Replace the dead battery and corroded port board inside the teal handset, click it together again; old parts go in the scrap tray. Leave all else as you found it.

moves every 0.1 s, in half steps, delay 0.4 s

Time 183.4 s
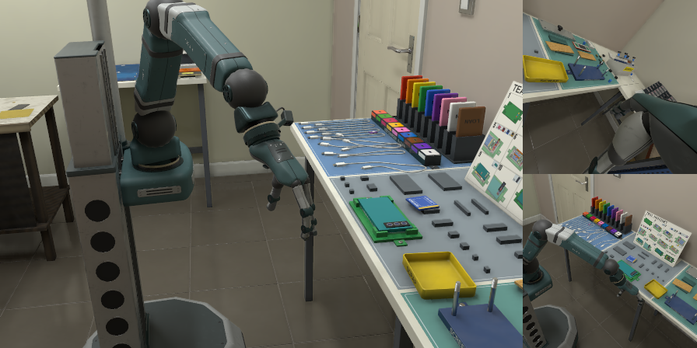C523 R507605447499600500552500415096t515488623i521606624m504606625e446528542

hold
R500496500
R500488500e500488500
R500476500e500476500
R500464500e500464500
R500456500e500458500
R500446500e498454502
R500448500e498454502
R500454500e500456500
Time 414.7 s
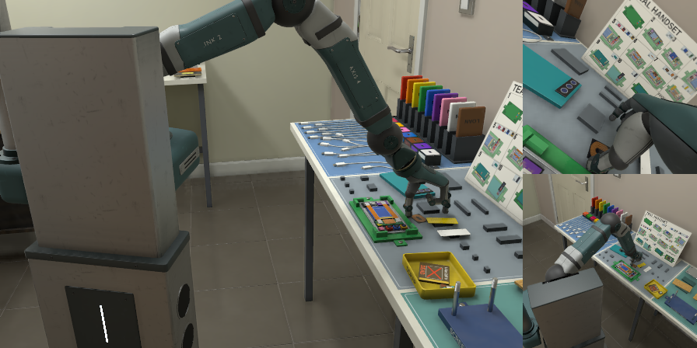C523 R593640516505600506600494508049t516502624i515590625m506544574e511518499

R511502496
R511502496
R512502498t499503500
R512500498
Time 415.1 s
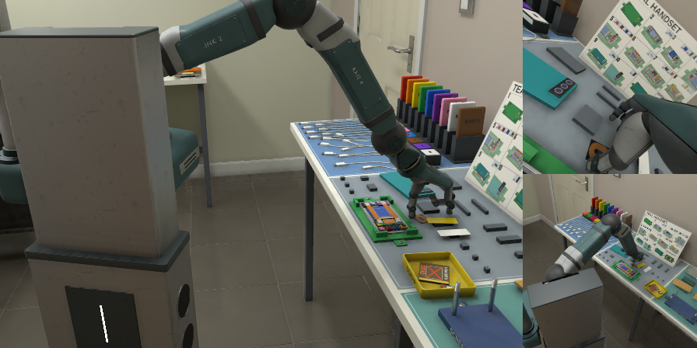C523 R595640515505600506600495507050t516502624i515590625m506544574e511519499

R504496499
R496490499
R483486497501502504500t501500500
R477488494499502506500t501499500
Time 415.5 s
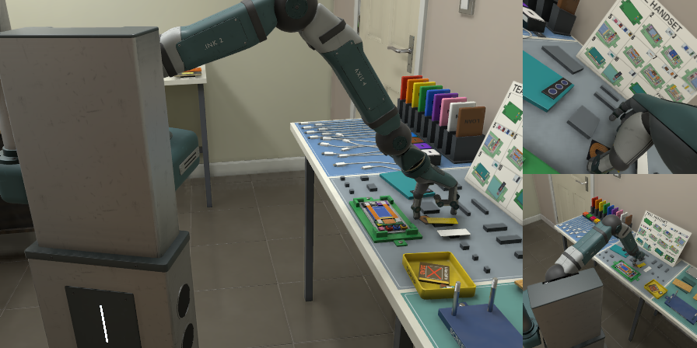C523 R598640514505600506600495507049t514503624i515590625m506544574e512520499

R479492494499500508500
R483496495499500506500
R489498496
R493498497500500502500
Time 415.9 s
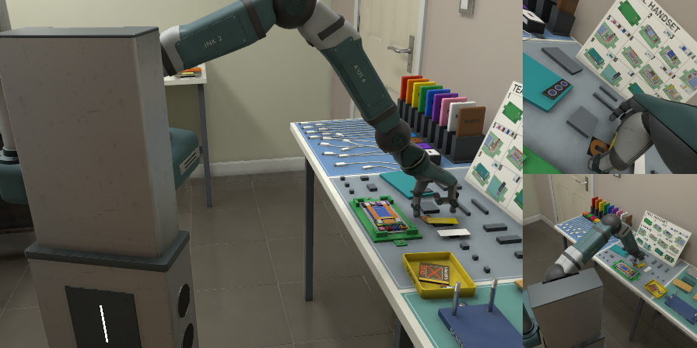C523 R596638514504600506600496506047t514505624i515590625m506544574e511519498

hold
R500500500
hold
Rt501504496i500492490
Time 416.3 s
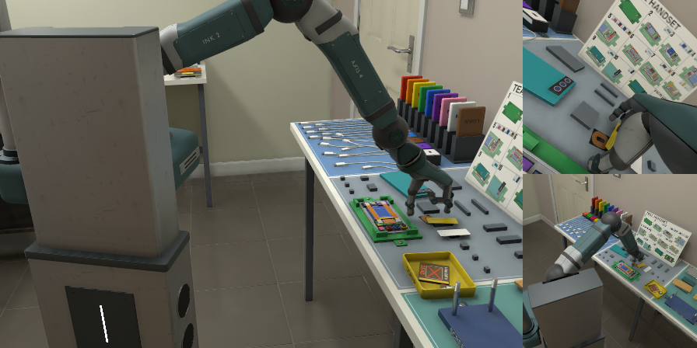C523 R593638513500600505600499506048t515504624i515590625m506544574e510516498

Rt501510488i500488482
Rt501511483i501490483
Rt500509486i501492491
Rt500508492i500497498
Rt500502497i501495500
Rt500502499i500499500
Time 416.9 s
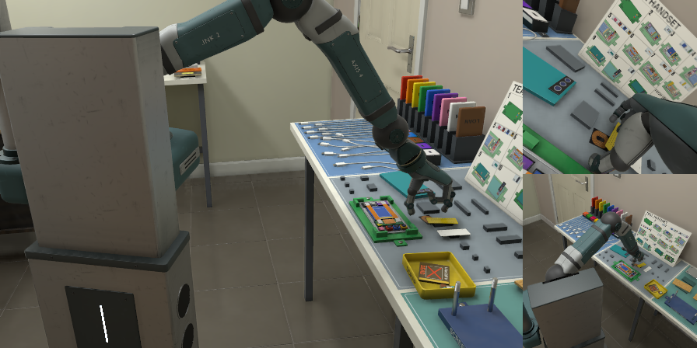C523 R592638512500600505600500506038t516509621i515581617m506544574e510516498

Rt500502499i500497499
Rt500503500i500499500
Rt500502500i500496499
Ri500500501
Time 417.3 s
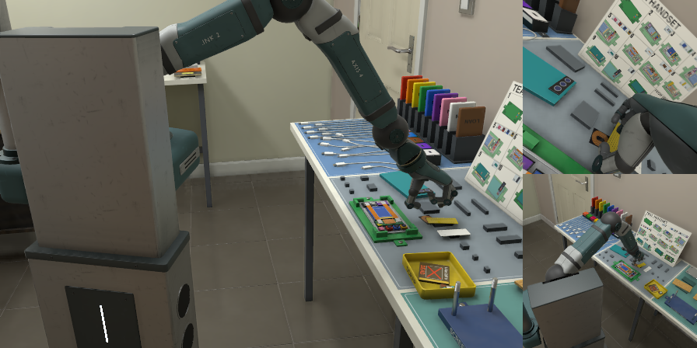C523 R592638513500600505600500506024t516519606i517573608m506544574e510516498

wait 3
R500510500t500498500i500502499
R500522498498498500500
R500530498
R500530498498498500500
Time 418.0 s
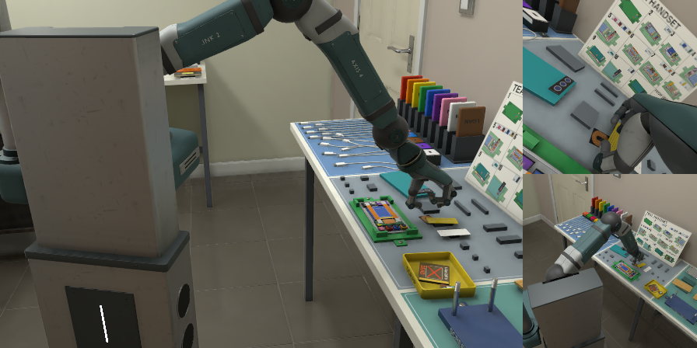C523 R592638513500600505600500506021t516522606i517572608m506544574e510516498

R500526500
R502518500
R500510500
R500508498
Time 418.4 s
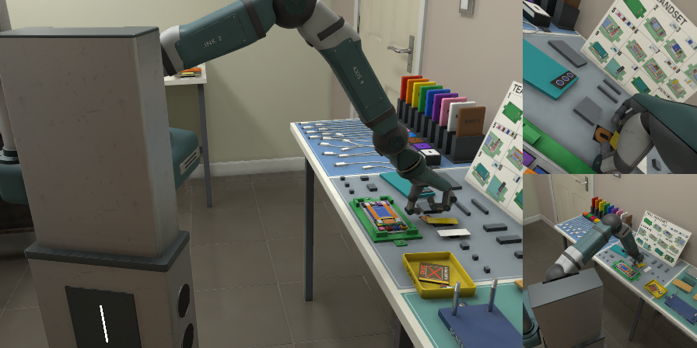C523 R592642512499600504600500507023t516520606i517574607m506544574e511519498

Rt500501500
Rt501510500i501490501
Rt499501500i500498500
Rt500505499i501497499m500500498
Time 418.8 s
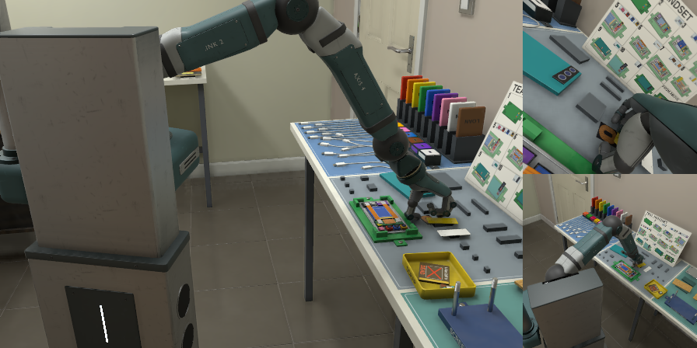C523 R593645512499600504600500507024t516520606i517574607m506544574e513521498

R498506502t500507498i501495497m500500497
Ri501493498m500500497
Rm500500497
Rt501504499i500496500m500500497
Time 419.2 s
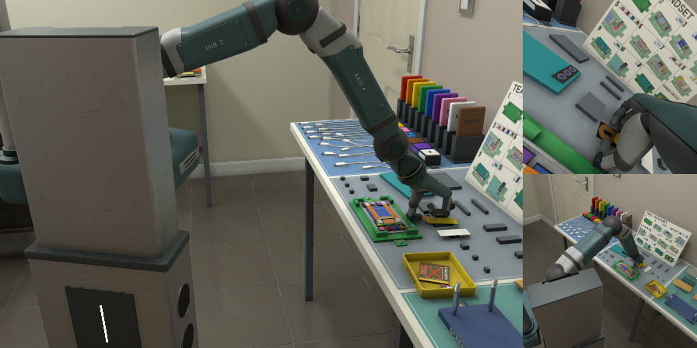C523 R593645512499600504600501507018t517523606i517569608m506544574e513522498

Rt501504499i500497500m500500497
Rt501504499i501497500m500500497
R500500500t500505499i500496500m500500497
R500498500498500502500t500503500m500500497
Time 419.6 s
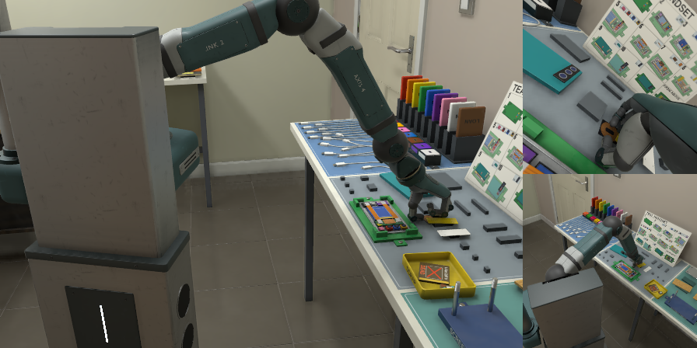C523 R593646512499600504600500507009t517529605i518563605m506544570e513522498

R500498500499500504500i500499501m500500497
Rt500499501i499502502m500501498
R500498500498500502500t500495502i499505503m500500506
R500498500498500502500i499506503
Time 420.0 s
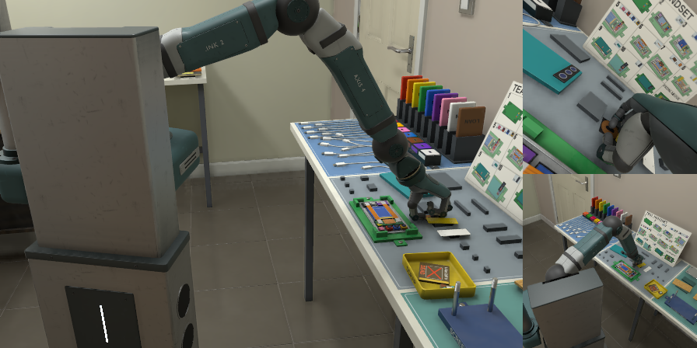C523 R593646512499600504600500507003t518534604i519559605m506544566e513522498

Ri499506502m500500506
R502500500i499505501m500501504
Rm500500502
R500500500500500500500m500500502
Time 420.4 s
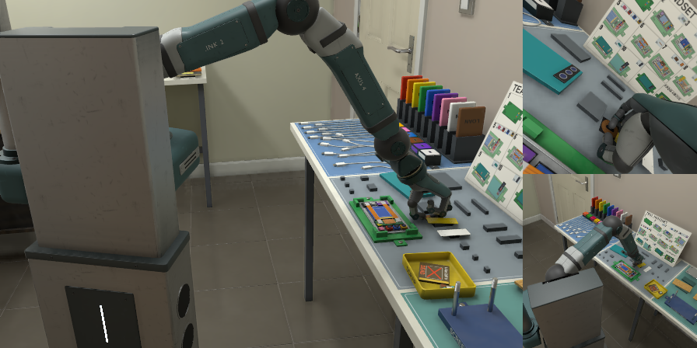C523 R592645512497600503600503508005t518532606i518561607m506544567e513522498

Rt500497500i500504501m500500502
R502496500t499491501i499510500m500500502
R504492501i499511500
R508490501502502498500t499493501i499507500
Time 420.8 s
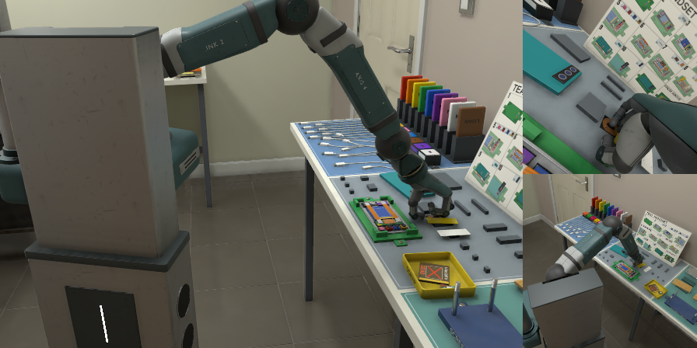C523 R593645512497600503600503508010t518530606i517566608m506544572e513522498

R513494502t500497499i500500499
R514496502503504495500t500499499i500497500
R513498502
R508498501i500498500
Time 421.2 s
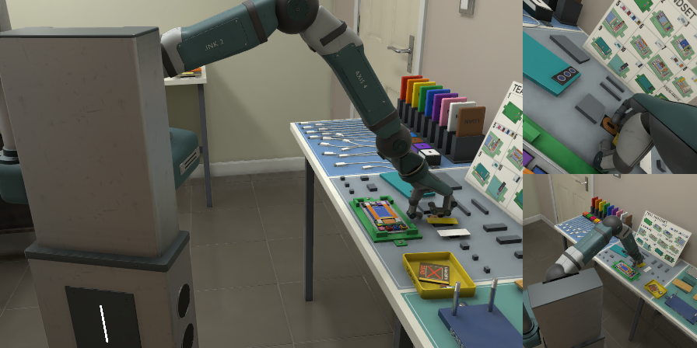C523 R593644512497600503600503507022t517522607i516576608m506544574e512521498

hold
hold
hold
R504504499
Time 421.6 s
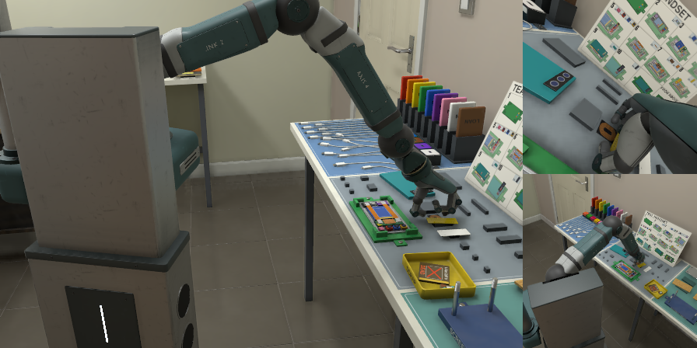C523 R596643513499600505600500505023t517521606i516574608m506544574e513522498

R508506499
R508510499498498502500
R506510499
R504510501
R502510500
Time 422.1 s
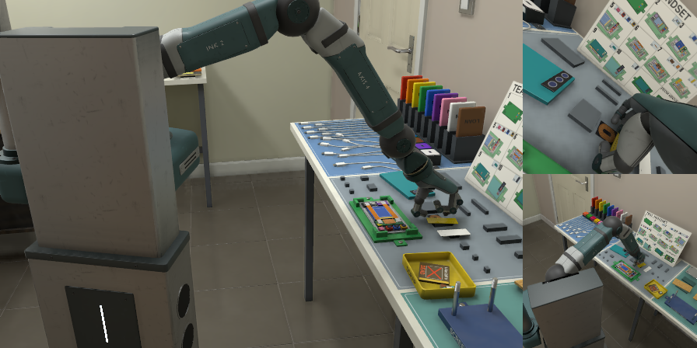C523 R597643513499600505600500505023t517521606i517573608m506544574e513522498

R500506500
hold
Rt500505500i500496501
hold
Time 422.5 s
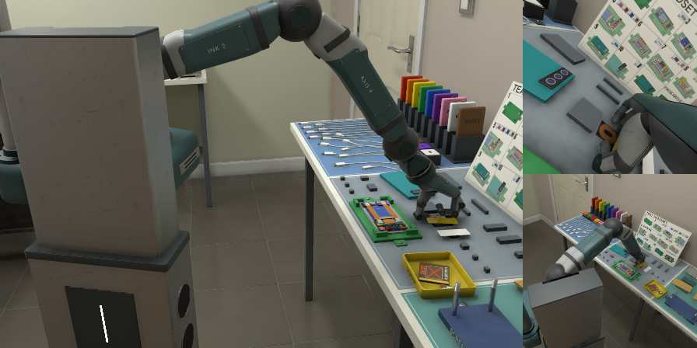C523 R598645512498600504600501506022t517521606i517573607m506544574e514525498

hold
Ri500496501
Rt500502500
hold
Rt501500500i500500501
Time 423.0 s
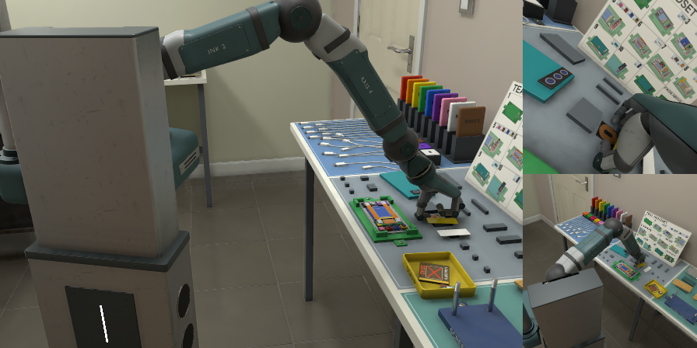C523 R598645512499600504600501506018t517524606i517570607m506544574e514525498

Rt500500499i500497499m500500499
Rt500502499i500496499m500500497
Ri501496499
Rm500500497
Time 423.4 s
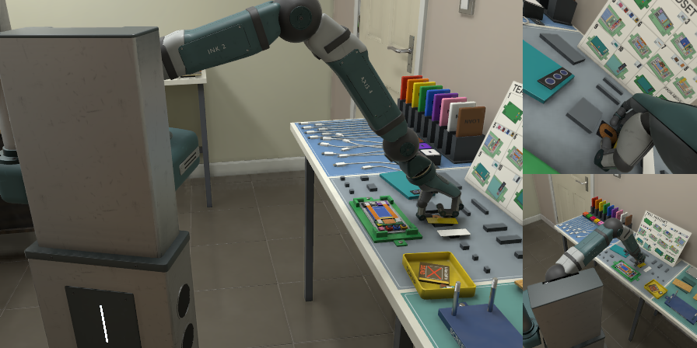C523 R598645512499600504600501506013t517527606i517567607m506544574e514525498

Rt500503499m500500497
Ri500497499m500500497
Ri500497500m500500497
Rm500500497
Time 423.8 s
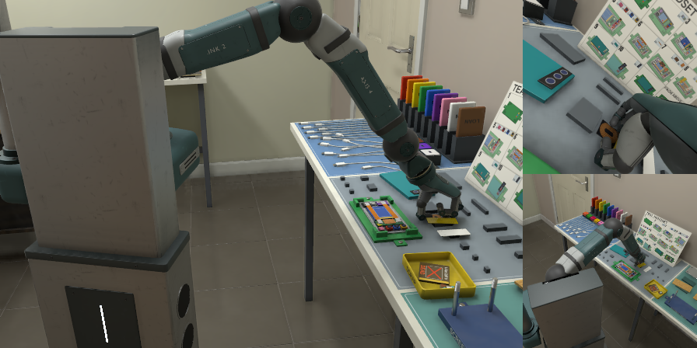C523 R598646512499600504600501506013t517527606i518565607m506544571e514525498

Rt500501500
R500502502i500498500m500500499
R503500504t500499500i500499500m500500501
R510498508m500500502
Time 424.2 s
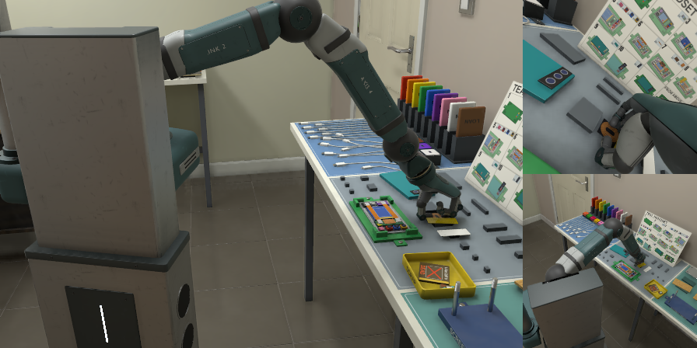C523 R598646512499600504600501506011t517528606i518564607m506544568e514525498

R516498509500498500500m500500503
R522500508m500500503
R523498504m500500503
R519492503m500500503
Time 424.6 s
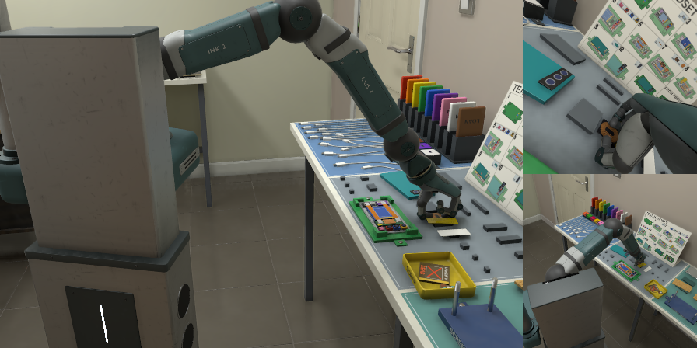C523 R598645513499600504600501506011t517528606i518564607m506544567e514525498

R513484502i500499500
R507478503
R500480502m500500501
R500488502i500499500
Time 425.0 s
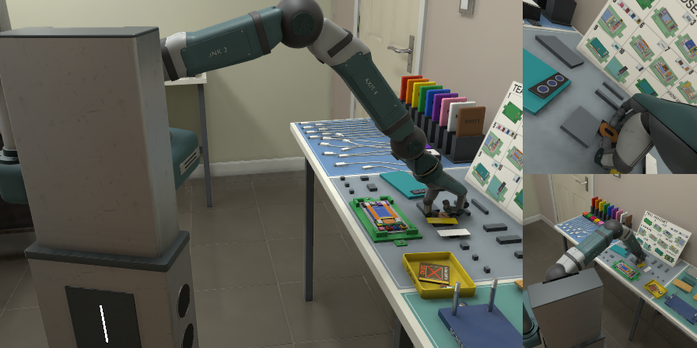C523 R603645514498600504600501507012t517527606i518565608m506544570e515528499

R500494500
Rm500500501
Rt500499500i500499499
R500498500
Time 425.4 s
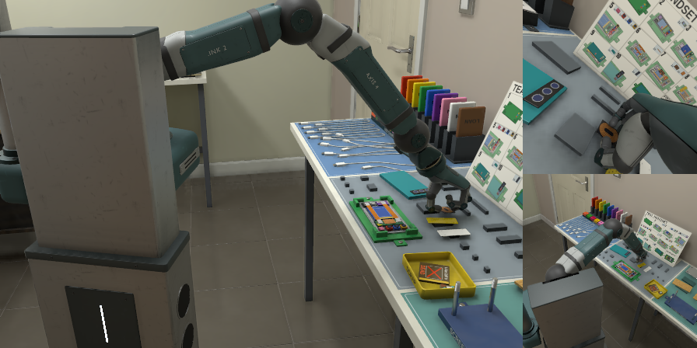C523 R604641515498600504600501507012t517527606i517565608m506544572e514527499

R494490501
R484482501t500501500
R466486502t500502499i500498499m500500499
R447494501t500503499m500500498
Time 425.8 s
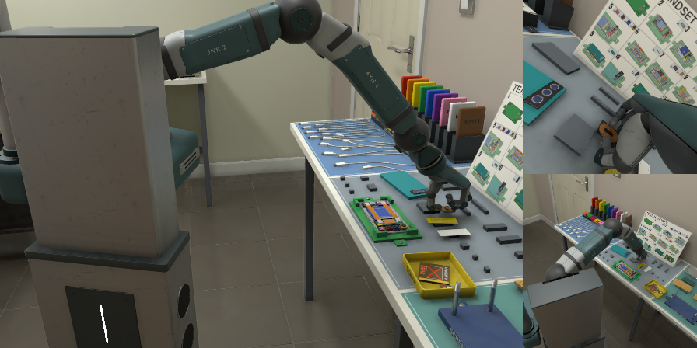C523 R604641515499600504600501507013t517527606i517565608m506544573e514526499

R435500501t500502499m500500497
R433498501502500500500
R434500503
R434500503t499500500
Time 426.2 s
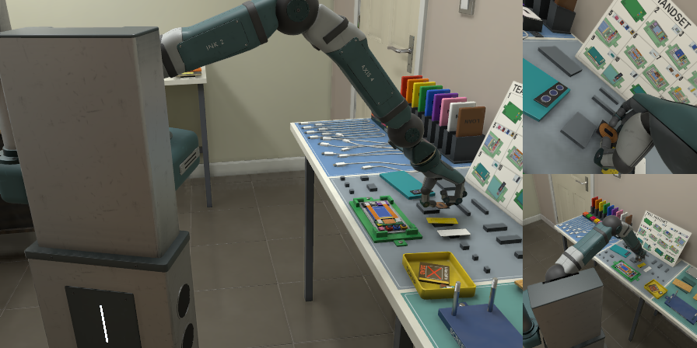C523 R599639515499600505600501507012t518527606i517565608m506544573e513522499

R434500503m500500501
R433500501i500499500
R433500501502500500500m500500502
R440500502
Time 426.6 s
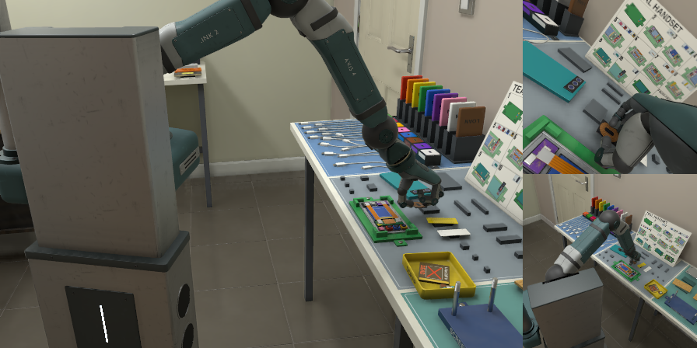C523 R585638515499600506600500507011t518528606i517565608m506544570e509514499

R454504502
R472506503m500500501
R486506502
hold
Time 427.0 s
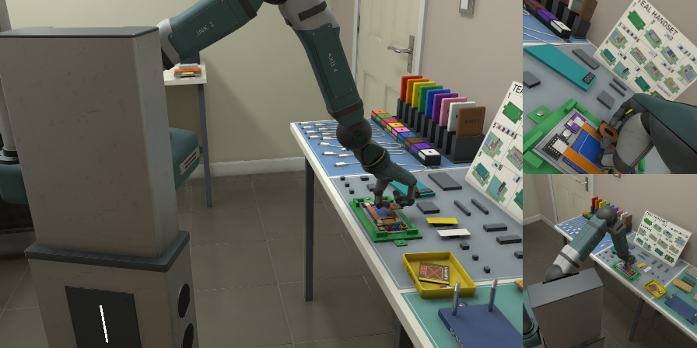C523 R572638515500600507600500507012t517527606i517565608m506543571e505508500

hold
hold
R500504500m500500501
R500508500500500500500
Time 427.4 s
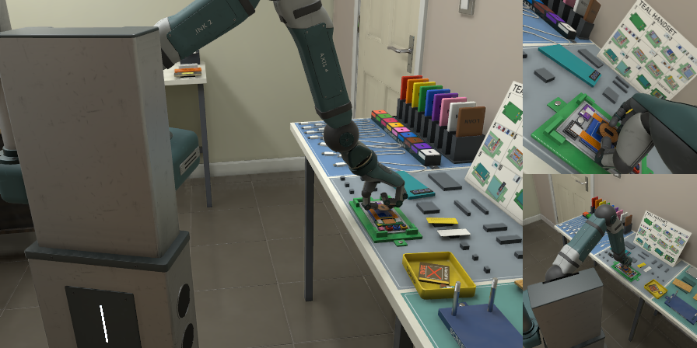C523 R566639516500600507600500508012t517527606i517565608m506543572e504506500

R500508500
R500506500
R500504500
R500504500
Ri500499500
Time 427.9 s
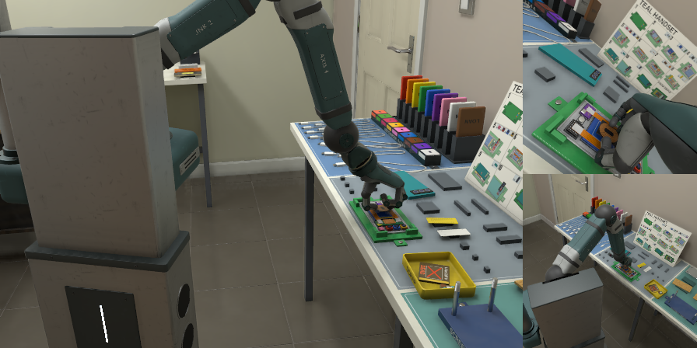C523 R566640516499600507600500508012t517527606i517565608m506543573e504507500

Rt500499500i500501500
Rt500496500i500504500
Rt499494501i499506500
Ri499505500
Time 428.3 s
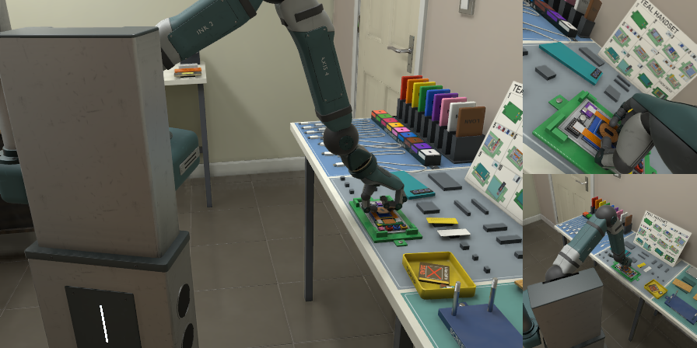C523 R566641516500600507600500508012t517527606i517565608m506543573e505507500

Rt499497500
hold
Ri500501501
R500496500t500499500
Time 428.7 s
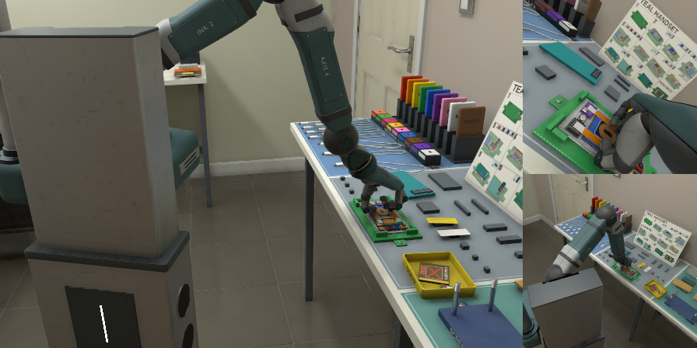C523 R566641516500600507600500508016t517524606i517568608m506543573e505507500

R500490500
R500482500t501501500i500501500
R500478498
R500480498i500500499m500500501
R500484500
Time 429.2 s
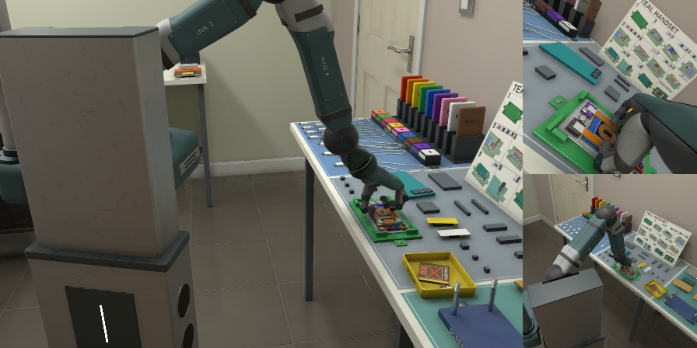C523 R566641516499600507600500508020t516522606i517571608m506543573e504507500

R500490500
hold
hold
hold
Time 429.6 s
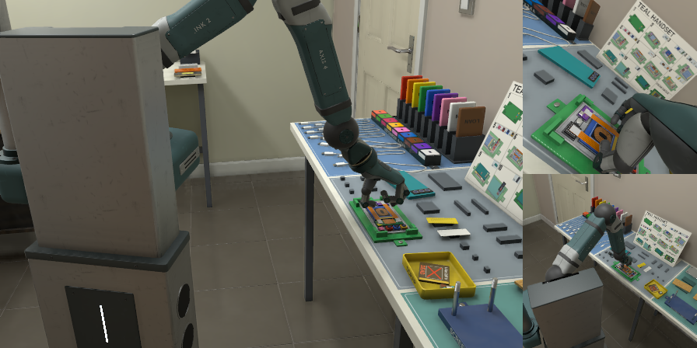C523 R566637516500600507600500508020t517522606i517572608m506543574e503504500

R509500494500502500500t498490505i498511507
R520500486498502502500t498486511i498515512
R533500478496502503500i499513510
R544500470496502503500t498494505
R556500460494502503500t499498502
